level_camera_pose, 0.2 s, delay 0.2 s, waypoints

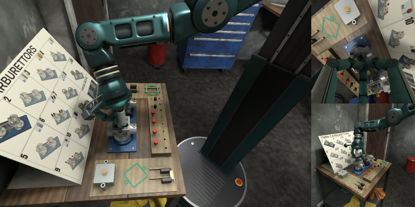R -90 418 324, -1 100 0, -57 -1 82, 2, tips 0 -9 134, 8 5 135, -8 5 135. Base. Camera 520, 5 72 69, 100 -8 0
R477605331499600500443499582002t500500500i500500500m500500500 B500500500

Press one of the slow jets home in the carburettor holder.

R477605331500600501443499582000t500513491i482489483m518489484
